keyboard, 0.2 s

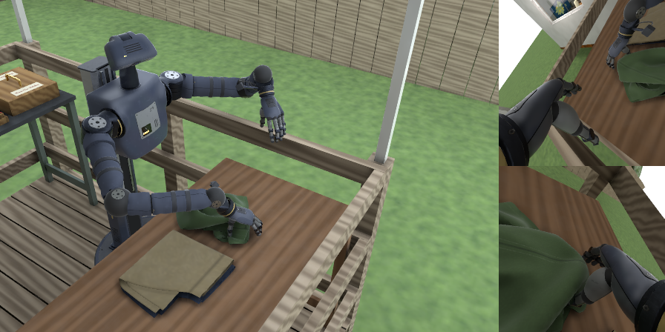R -4 1196 1231, 0 100 0, 97 0 26, 84, tips 15 -3 124, 21 96 125, 4 96 125, -12 97 122, -28 97 106. L 87 948 1528, 0 100 0, -36 0 93, 96, tips 15 12 123, 21 -106 124, 4 -106 125, -13 -107 122, -28 -104 102. Base. Camera 1224, 1 59 81, 100 -2 0

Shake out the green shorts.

R> x10 thumb 0 5 0 index 0 -3 1 middle 0 -1 0 ring 0 -3 0 little 0 -3 1
